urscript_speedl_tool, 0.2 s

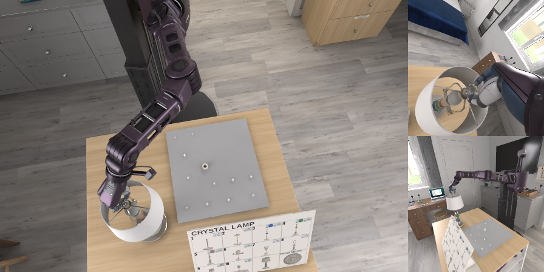R -252 832 187, 1 100 1, -56 1 -83, 11, tips 12 23 104, 12 56 105, 6 37 57, -8 33 51, -18 33 46. Base. Camera 1248, -3 91 42, 100 3 0

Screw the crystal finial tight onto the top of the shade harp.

speedl(in_tool([0.001, 0.003, 0.000, 0.00, -0.01, 1.88]), a=5)
rq_move(255)
set_thumb([-0.004, -0.013, 0.008])
set_index([-0.004, 0.021, 0.006])
set_middle([0.000, 0.000, -0.009])
set_ring([0.000, 0.000, -0.005])
set_little([0.000, 0.001, -0.008])
set_base([0.000, 0.000, 0.00])
